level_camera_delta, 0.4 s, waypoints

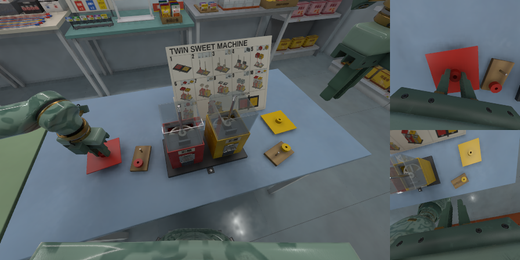R 292 196 240, 0 100 0, 97 0 25, 14. L -323 446 226, 0 100 1, 100 0 -1, 23. Base. Head 0 54. Camera 498, 0 81 59, 100 0 0

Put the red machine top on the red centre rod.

R500500500 L587372503500505500477 B500500500
